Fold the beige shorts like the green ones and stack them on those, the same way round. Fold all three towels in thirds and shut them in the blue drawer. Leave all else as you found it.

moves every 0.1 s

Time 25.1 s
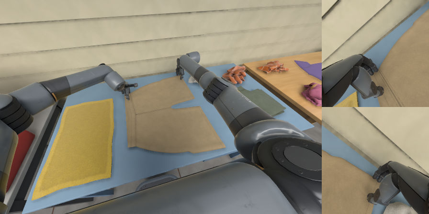C552 R535633439500600500474500597045t517516623i526578625m506578624r485578621e552573327 L440634382500600500526500403046t517484624i526422624m506422624r485422621e400557287 E486552

Re511513499 Le498507499
Re509513499 Le498508499
Re507510499 Le498506499
Re506510499 Le498507499
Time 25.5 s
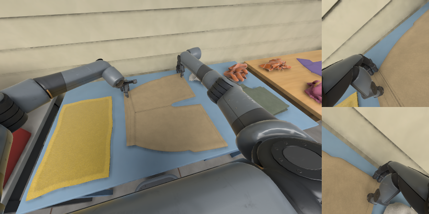C552 R534627438500600500474500597045t517516623i526578625m506578624r485578621e556572327 L440628382500600500526500403046t517484624i526422624m506422624r485422621e399554287 E486552

Re506509500 Le498506499
Re505508500 Le499506499
hold
R500500500e503506500 Le499505499
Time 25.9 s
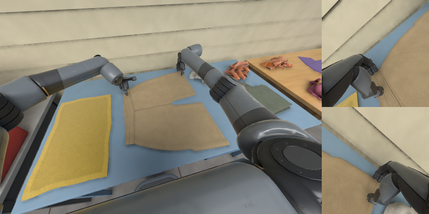C552 R534623438500600500474500597045t517516623i526578625m506578624r485578621e558572327 L440624382500600500526500403046t517484624i526422624m506422624r485422621e398553286 E486552

Re502506499 L500501499
hold
hold
hold
hold
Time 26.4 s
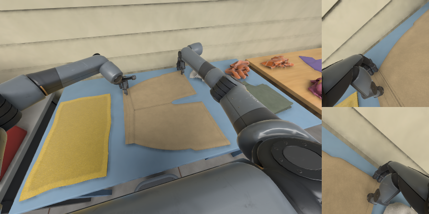C552 R534621439500600500474500597045t517516623i526578625m506578624r485578621e558571327 L440622382500600500526500403046t517484624i526422624m506422624r485422621e398552286 E486552

R500502500 L500502500
R500505500 L500504500
R500506500 L500506500
R500506500 L500507500
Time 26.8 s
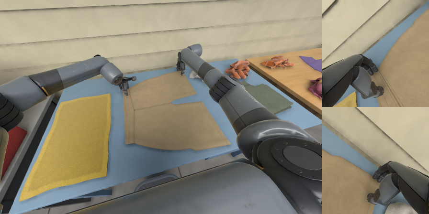C552 R535623439500600500474500597045t517516623i526578625m506578624r485578621e558572327 L440624382500600500526500403046t517484624i526422624m506422624r485422621e398553286 E486552

R500505500 L501506500
R499504500 L500504500
R500504500 L500503500
R500503499 L500503499
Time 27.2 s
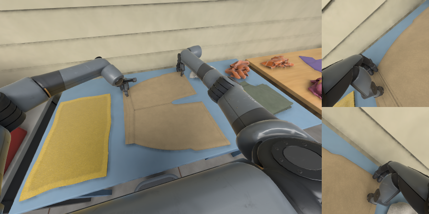C552 R534625439500600500474500597045t517516623i526578625m506578624r485578621e556572327 L440626382500600500526500403046t517484624i526422624m506422624r485422621e398554287 E486552

R500503500 L500503499
R500503500 L499503500
R500504500 L500503500
Rt500499500 L500504500
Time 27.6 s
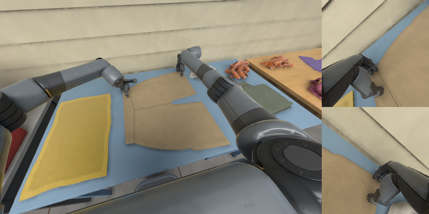C552 R534626439500600501474499597045t517516623i526578625m506578624r485578621e556572328 L440627383500600500526500403046t517484624i526422624m506422624r485422621e398555287 E486552

R500504500500500500500
R500505500 L500504501
Rm500501501 L500505501
Rt500499501 Li500500501
Ri500499500
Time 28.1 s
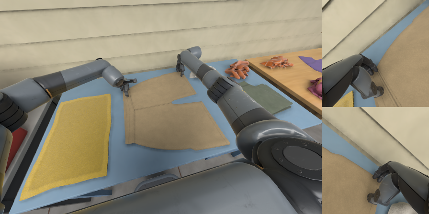C552 R534625439500600501474499597045t517516624i526578625m506578625r485578621e556572328 L440627383500600501526501403046t517484624i526422625m506422624r485422621e399555288 E486552

Lm500500501
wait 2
Rt500503500i500496500m500496500r500496500 L500505500t500496500i500505500m500504500r500504500
R501505499t500505500i500495500m500495500r500495500 L500505499t500495500i499506500m500505500r500505500
R501506498i500495500m500495500r500495500 L500505498i499506500m500505500r500505500
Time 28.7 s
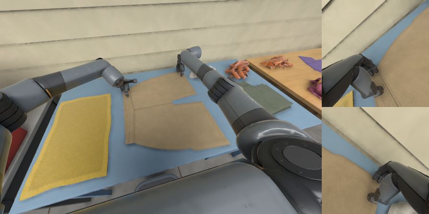C552 R534625439500600501474499597039t516518624i526574625m506574625r485575621e557573328 L440627383500600501526501403040t517483624i526426625m506426625r485426621e398555287 E486552

R502506498t500505500i500495500m500495500r500495500 L500504497t500495500i499507500m500505500r500505500
R501505498t500505500i500495500m500495500r500495500 L500505498t500495500i499507499m500505500r500505500
R501506498t500505500i500495500m500495500r500495500 L500505498t500495500i499508499m500505500r500505500
R502506498t500506500i500495500m500495500r500495500 L500505497t500495500i499507500m500505500r500505500
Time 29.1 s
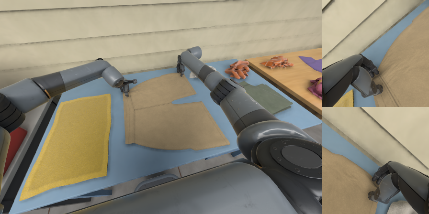C552 R534625438500600501474499597030t516522624i525569625m506569625r485569621e559574327 L441627382500600501526501403030t517479624i525433625m506431625r486432621e398554287 E486552

R502505498t500506500i500495500m500495500r500495500 L500505497t500495500m500505500r500505500
R501505498t500506500i499495500m500495500r500495500 L500505498t500495500i499506500m500505500r500505500
R501506499t500506500i499494500m500495500r500494500 L500505498t500494500i499508499m500505500r500505500
R502506498t500507500i499494500m500495500r500494500 L500505497t500494500i499508499m500506500r500505500
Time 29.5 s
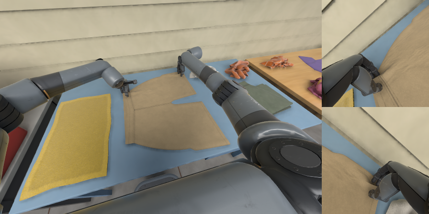C552 R535625437500600501474499597020t517527624i525563625m506563625r486562621e561575326 L441627381500600501526501403020t517474624i525439625m506437625r486438621e397554287 E486552

R502506498t500508499i499494500m500494500r501494500 Lt500493500i499507500m500505500r500505500
R502506498t500508499i499493500m500494500r501494500 L500506498t500493500i499507500m500505500r500505500
Rt500508499i499493499m500494499r501494500 L500506498t500492499i499507499m500506499r500505500
R502506499t500507499i499492499m500494499r501494500 L499506497t500492499i499509498r500506500
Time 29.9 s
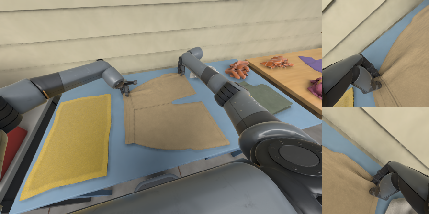C552 R535625436500600501474499597007t517532624i524556625m506556625r487555621e564576325 L441627380500600501525501403009t516469624i524445626m506443624r487444621e397554286 E486552

R501506498t500502499i499492499m500494500r501494500 L499505497t501491499i499508498m500505500r501506500
R501506498r501494499 L499505498t501497499i500503499m500505500r501506500
R502506498i499494499m500494500 L499506498m500505500r501506500
R502505498t500504499i500497499m500498499 L499506497m500506500
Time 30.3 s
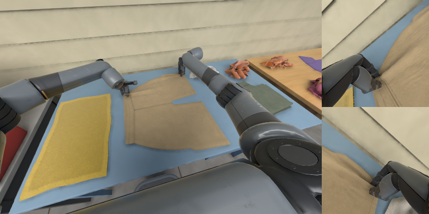C552 R535625435500600501474499596002t517532624i524550625m506552625r487548621e565577324 L442627379500600501526501403006t516469624i524445626m506447625r487451622e396554286 E486552

R502505498t501516496i499492497m500496498 L499505497m500506499
Rt502527491i499487495m500493496 Lt501488497i499507497m500502498
Rt503531487i499484492m500491495 Lt502477493i499513495m500505496
R501506500t503530487 Lt504468487i498518492m500507495
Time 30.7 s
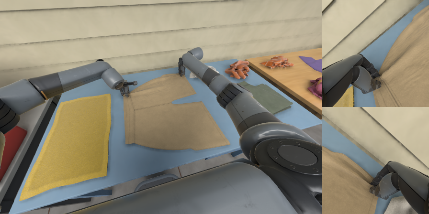C552 R535625434500600501474499597000t518536623i524550625m506551624r487548621e566577324 L442627378500600501526501403002t516466624i524447625m506448624r487452621e396554286 E486552

Rm500492496 Lt504468487
L499505500t504471488
hold
Li498518492m500509496
Lt505471488
R501505500
Li498519492
R501503500 L499504500
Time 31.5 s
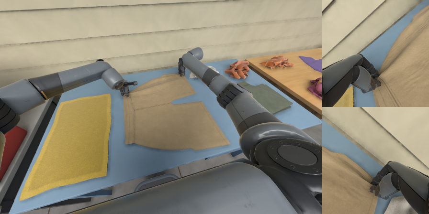C552 R535625434500600501474499597000t518537623i524551625m506548623r487548621e566577324 L442627378500600501526501403001t516465624i524447625m506448625r487452621e396554286 E486552

R501497500 L499501500
R502489499 L498496499t505470487m500510495
R502478497 L499490498
R502470495 L500484497
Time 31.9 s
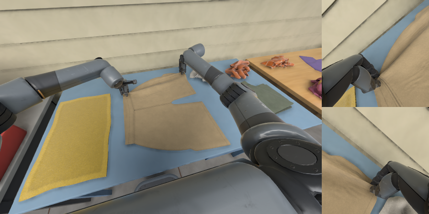C552 R536619433500600501474499597000t518537623i524551625m506548623r487548621e569576323 L442624377500600500526500403001t516466624i524447625m506448624r487452621e396552284 E486552

R502467493501500500500 L500482495
R502469492 L500484495501500500500
R503471491501500501500 L501484495502500500500
R503472490502500501500 L500485495502500501500
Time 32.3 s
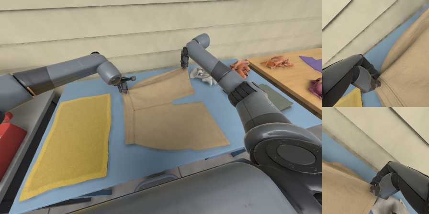C552 R537606429499600503474497597000t518537623i524551625m506548623r487548621e575574322 L442617375500600502526502403001t516466624i524447625m506448624r487452621e394549283 E486552

R503478490 L501489494
R502485493501500500500 L501493495501500500500
R501493497 L500496498
L500499500500500500500
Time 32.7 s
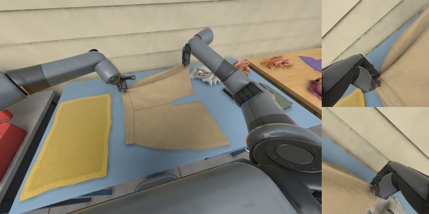C552 R538600427499600504474496597000t518537623i524551625m506548623r487548621e579573320 L442614374499600504526504403001t516466624i524447625m506448624r487452621e392547281 E486552

hold
hold
hold
hold
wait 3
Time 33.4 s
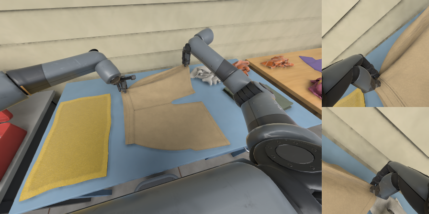C552 R538601427499600504474496597000t518537623i524551625m506548623r487548621e579573320 L442614374499600503526504403001t516466624i524447625m506448624r487452621e392547282 E486552

R500491496501500501500 L500496498501500500500
R501482491502500501500 L500491496502500501500
R504472484503500501500 L501486493503500501500
R505466479503500501500 L503484490504500501500
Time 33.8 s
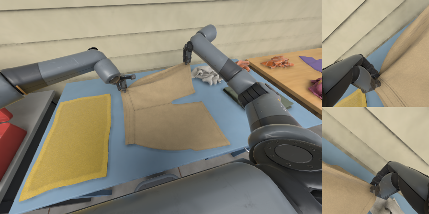C552 R538594423498600507474493596000t518537623i524551625m506548623r487548621e584572318 L443611373498600506526506404001t516466624i524447625m506448624r487452621e391545280 E486552

R506464475504500501500e526491486 L503483489504500501500
R507466472505499501500 L503484488505500501500
R508469470506500501500 L502486487506500502500
R509472467506500502500 L503487487506500502500
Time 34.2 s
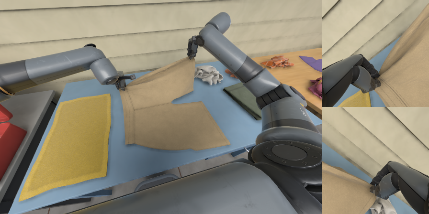C552 R541579412497599515474484595000t518537623i524551625m506548623r487548621e596569311 L444604368496599514525514404001t516465624i524447625m506448625r487452621e388541276 E486552

R510475465506500502500 L503488486507500502500
R511477463506500502500 L503489486507500502500
R510480461506500502500 L503491486507500502500
R510483462506500502500 L503492486506500502500
